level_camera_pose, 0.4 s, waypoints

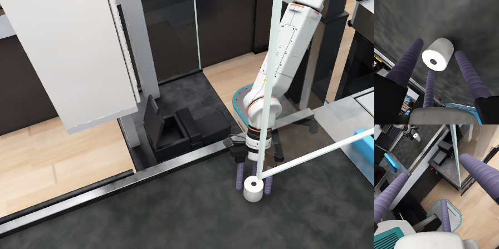R 30 640 1280, -8 60 -80, -96 -27 -10, 116. L 111 938 569, -10 90 -43, 20 44 88, 76. Camera 987, -7 75 65, 100 9 0
R508660570492560420404473490116 L528734392490590457520544588076

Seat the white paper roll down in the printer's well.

L528735392490590458520544588036
